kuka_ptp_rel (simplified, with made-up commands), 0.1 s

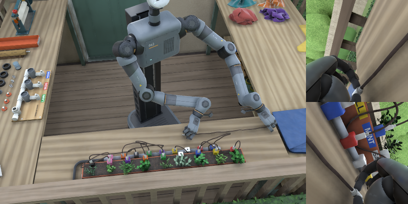R joints 35 -1 -57 63 -20 -114 79, 532 -70 16, -18 -55 -82, 79 -57 21, 0, tips 17 35 107, 25 58 109, 6 45 64, -13 42 57. L joints 40 47 -60 57 -1 -30 50, 746 411 18, 28 50 -82, -96 21 -21, 0, tips 17 -35 107, 25 -58 109, 6 -45 63, -13 -42 57. Torso joints 735. Base. Camera 1157 -604 1412, -54 28 -80, 49 87 -3

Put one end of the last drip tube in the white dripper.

R: PTP_REL {A1 -1.58, A2 0.34, A3 1.53, A4 2.98, A5 -2.36, A6 -0.39, A7 1.67}
R: GRIP(0.4)
R: SET_thumb({thumb_x -0.6, thumb_y 1.6, thumb_z -0.2})
R: SET_index({index_x -0.5, index_y -1.6, index_z -0.7})
R: SET_ring({ring_x -0.2, ring_y 1.4, ring_z -0.2})
L: PTP_REL {A1 -0.15, A2 1.63, A3 0.42, A4 3.22, A5 1.08, A6 -1.80, A7 -0.50}
L: SET_thumb({thumb_x 0.0, thumb_y -1.4, thumb_z -1.0})
L: SET_index({index_x -0.5, index_y 1.1, index_z -1.0})
L: SET_ring({ring_x -0.2, ring_y -1.4, ring_z -1.3})
